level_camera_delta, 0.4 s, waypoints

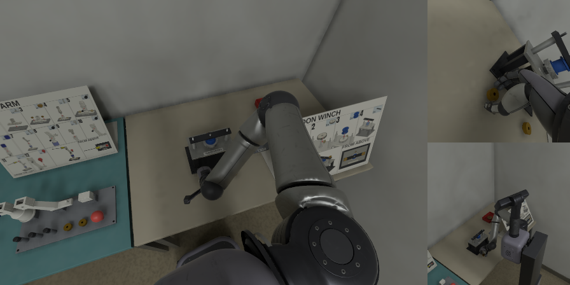R -43 726 277, 0 100 0, -27 0 96, 37, tips 12 15 104, 20 64 105, 5 64 105, -8 34 56. Base. Head -24 57. Camera 743, 0 84 54, 100 0 0

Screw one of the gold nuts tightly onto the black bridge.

R500502500500500500490t500508500i500492500m500492500r500500499 B500500500 E500499
